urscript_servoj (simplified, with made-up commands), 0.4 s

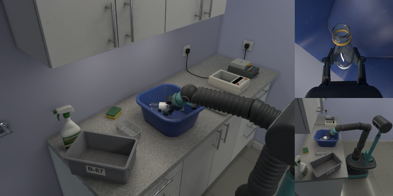R joints -7 -11 107 -20 45 152, 559 7 73, 66 -16 -74, -48 66 -57, 49. Torso joints 147. Camera -82 766 760, 61 -59 -53, -70 -72 0
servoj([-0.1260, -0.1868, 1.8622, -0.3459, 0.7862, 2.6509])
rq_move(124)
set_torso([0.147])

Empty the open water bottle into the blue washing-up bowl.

servoj([-0.0462, -0.1975, 1.8823, -0.0922, 0.7300, 2.5130])
rq_move(135)
